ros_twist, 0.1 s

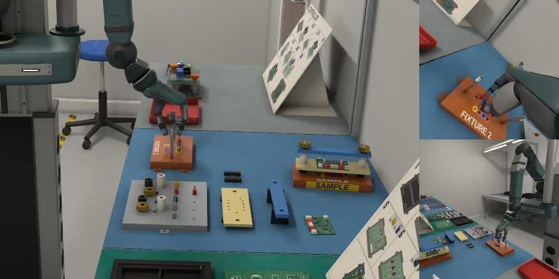R 84 438 61, 0 6 -100, 9 99 6, 9, tips 15 30 124, 15 64 125, 6 44 74. Base. Camera 1737 320 679, -93 12 -36, 11 99 4

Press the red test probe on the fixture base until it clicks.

twist: {linear: {x: 0.000, y: 0.000, z: -0.004}, angular: {x: 0.00, y: 0.00, z: 0.00}}
gripper: {position: 0.009}
thumb: {thumb_x: 0.000, thumb_y: 0.000, thumb_z: 0.000}
index: {index_x: 0.000, index_y: 0.000, index_z: 0.000}
middle: {middle_x: 0.000, middle_y: 0.000, middle_z: 0.000}
cmd_vel: {linear: {x: 0.000, y: 0.000}, angular: {z: 0.00}}
